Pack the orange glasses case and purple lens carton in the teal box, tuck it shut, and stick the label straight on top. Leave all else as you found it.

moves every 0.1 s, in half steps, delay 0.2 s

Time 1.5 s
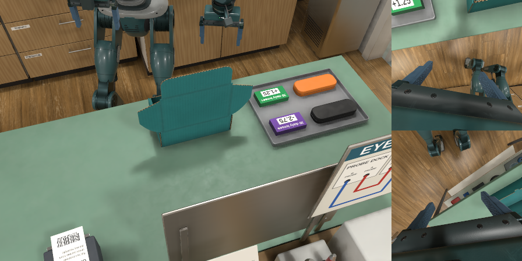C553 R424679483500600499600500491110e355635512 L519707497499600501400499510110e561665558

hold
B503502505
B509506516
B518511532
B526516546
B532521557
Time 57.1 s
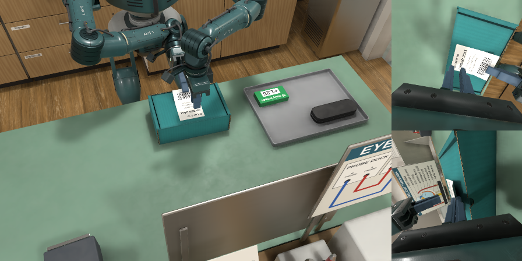C553 R491714447522544413489590542000e422671450 L496711428501600498473502596014e539666490

L498522500500502500500
L500520500
L500522500
L500522500e505504503
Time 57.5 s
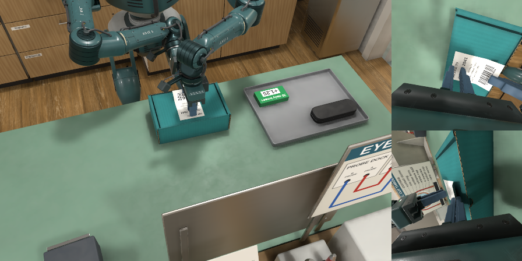C553 R491715447522546414489589544000e421671450 L495716427501600498474503597014e538668490

L500514500
R500498500498500500513
R500494500
R500492500
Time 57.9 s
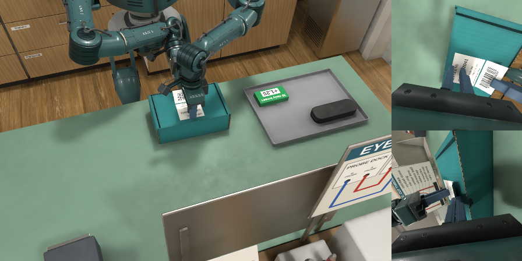C553 R491715447522546414489589544000e422671450 L495719427501600497474503597014e539669490

R496494515
R491492530
R476488524504500501500e495480497
R457480507509500503510e473442495 L500508500502500500508
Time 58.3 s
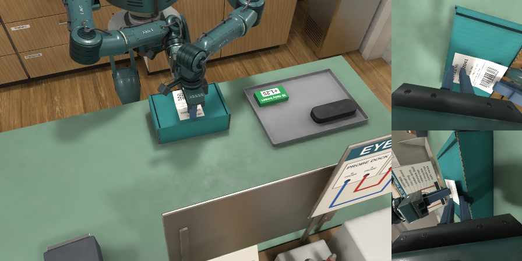C553 R490713451522545414489589544013e423671450 L495719427501600497474503597014e539669490

R439472486511500502500e442418494 L499490506
R430468469513502502538e410428493 L496466515500500500511
R428468458511502502500e392454496 L490462536
R427472452509500503500e381472504 L484482562
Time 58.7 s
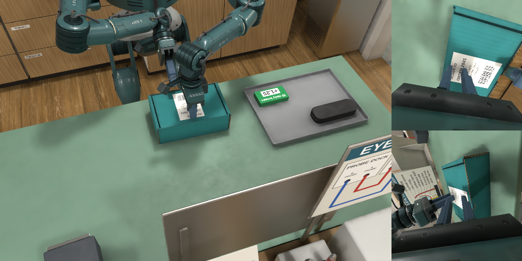C553 R478707448521552417487586550032e410657448 L495715429501600497474503597028e539668490

R428476447507500503500e378482513 L484508560
R430480445507500503500e382488522 L489524542
R432480445506500501500e388492532 L494532523
R432480445504500501500 L497534509
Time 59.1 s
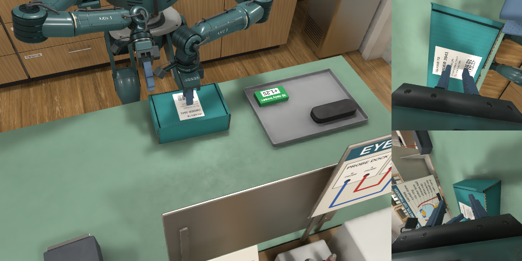C553 R462702437520557420486582555055e384652451 L492716440501600497474503597028e546668493

R453486465 L500524500
R482494487 L500508500500500500503
L502484502
L509450503502500500527
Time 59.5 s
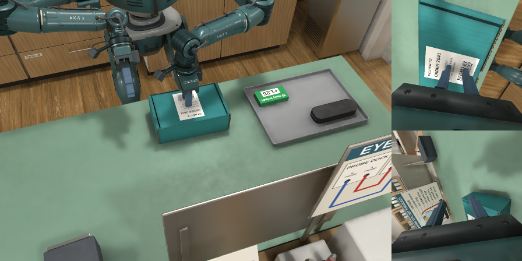C553 R452699429520559422485581557055e368652457 L491719442501600497474503597028e547670493

L533436513
L565446523
L586460530
L591468533e568482551
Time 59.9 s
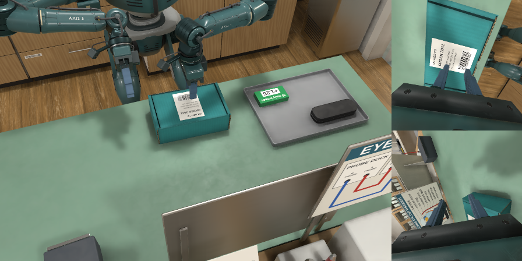C553 R452699429520559421485581557055e369652457 L499708444501600498474503597046e552666497

L589470535500500500500
L589470531
L561482522
L524494508
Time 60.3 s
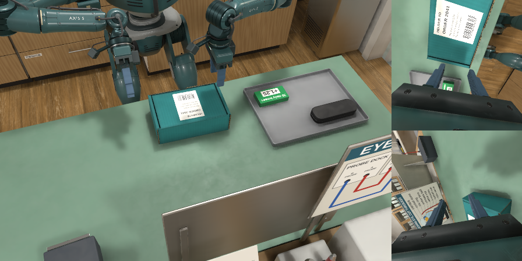C553 R452699429520559421485581557055e369652457 L517702451501600497474503597055e564663506

hold
hold
hold
hold
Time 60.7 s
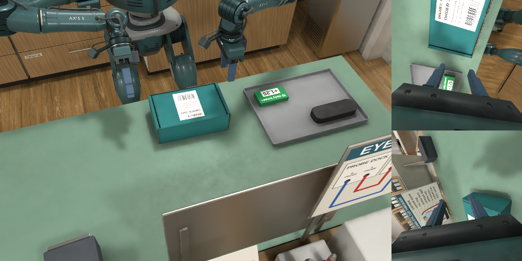C553 R452699429520559421485581557055e369652457 L522700453501600497474503597055e568663511

hold
hold
hold
hold
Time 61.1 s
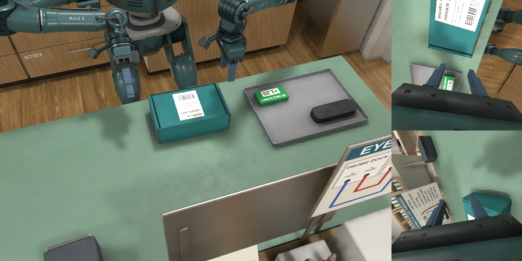C553 R452699429520559421485581557055e369652457 L522700453501600498474503597055e568663511

hold
hold
hold
hold
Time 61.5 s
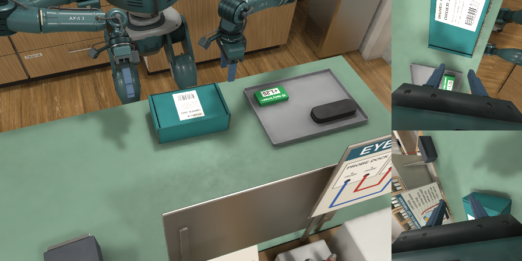C553 R452699429520559421485581557055e369652457 L522700453501600498474503597055e568663511

done
